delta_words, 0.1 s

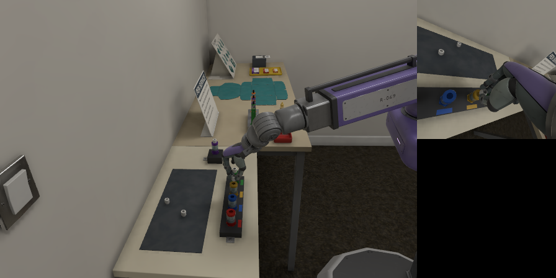R 47 580 857, 0 100 0, -75 0 66, 8, tips 15 34 121, 23 56 121, 7 57 123, -8 29 64, -17 31 56. Base. Camera 671, -3 46 89, 100 6 0

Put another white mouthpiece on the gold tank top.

R left 1 down 2 away 1 tipaway 0 close 8t501512496i499495498m499493497r499500499l501500501 B500500500
